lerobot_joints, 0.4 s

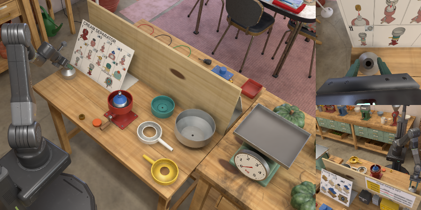R joints -39 48 92 -50 25 -97, 599 289 79, 49 -1 -87, -3 -100 0, 53. Torso joints 423. Base. Camera -333 -876 1423, 56 31 -76, 55 -84 6
{"j1.pos": -38.9, "j2.pos": 47.7, "j3.pos": 92.2, "j4.pos": -49.6, "j5.pos": 24.8, "j6.pos": -96.6, "grip.pos": 48, "t1.pos": 423.3, "forward.pos": 0.0, "left.pos": 0.0, "turn_left.pos": 0.0}

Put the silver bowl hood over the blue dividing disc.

{"j1.pos": -38.8, "j2.pos": 47.9, "j3.pos": 92.4, "j4.pos": -50.2, "j5.pos": 24.6, "j6.pos": -96.1, "grip.pos": 21, "t1.pos": 423.3, "forward.pos": -0.2, "left.pos": -0.1, "turn_left.pos": 0.0}
